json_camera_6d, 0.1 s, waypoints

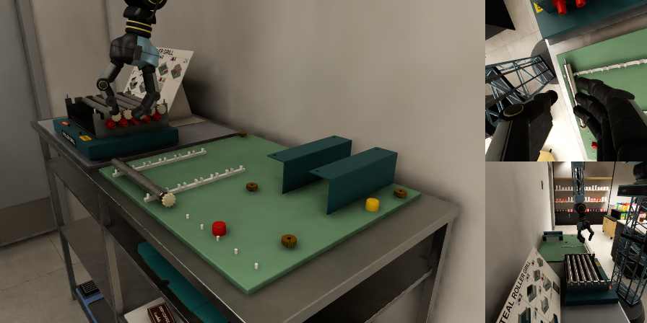R -285 -129 920, -21 96 18, 91 12 40, 31, tips 0 -28 176, 30 26 178, 0 26 178, -30 26 178. Base. Camera 384, 0 -93 -36
{"arm": {"position": [-0.285, -0.129, 0.920], "rotation": [-0.359, -0.249, 0.899, 0.909, 0.123, 0.397], "gripper": 0.031, "thumb": [0.000, -0.028, 0.176], "index": [0.030, 0.026, 0.178], "middle": [0.000, 0.026, 0.178], "ring": [-0.030, 0.026, 0.178]}, "base": [0.000, 0.000, 0.000]}

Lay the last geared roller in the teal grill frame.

{"arm": {"position": [-0.255, -0.100, 0.892], "rotation": [-0.566, -0.263, 0.781, 0.777, 0.148, 0.612], "gripper": 0.031, "thumb": [0.000, -0.027, 0.176], "index": [0.030, 0.025, 0.178], "middle": [0.000, 0.026, 0.178], "ring": [-0.030, 0.025, 0.178]}, "base": [0.000, 0.000, 0.000]}
